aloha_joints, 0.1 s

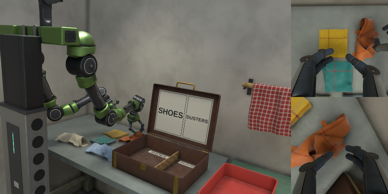R joints -3 25 77 18 -113 47, 637 -190 855, 32 -17 -93, 70 -62 35, 30, tips 0 -24 146, 12 23 147, -12 23 146. L joints -24 12 104 28 -83 105, 563 -26 923, 39 1 -92, -9 -100 -5, 30, tips 0 24 145, 12 -23 147, -12 -23 147. Torso joints 637. Base. Camera -781 -1229 1532, 80 56 -23, 58 -81 5
[-0.422, 0.201, 1.817, 0.497, -1.452, 1.837, 0.24, 0.000, 0.024, 0.145, 0.012, -0.023, 0.147, -0.012, -0.023, 0.147, -0.047, 0.433, 1.352, 0.307, -1.970, 0.819, 0.24, 0.000, -0.024, 0.146, 0.012, 0.023, 0.147, -0.012, 0.023, 0.146, 0.637, 0.000, 0.000, 0.000]

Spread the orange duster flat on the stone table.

[-0.422, 0.202, 1.816, 0.497, -1.452, 1.837, 0.24, 0.000, 0.025, 0.146, 0.012, -0.023, 0.147, -0.012, -0.023, 0.147, -0.044, 0.434, 1.310, 0.228, -1.985, 0.633, 0.24, 0.000, -0.024, 0.146, 0.012, 0.023, 0.147, -0.012, 0.023, 0.146, 0.637, 0.000, 0.000, 0.000]
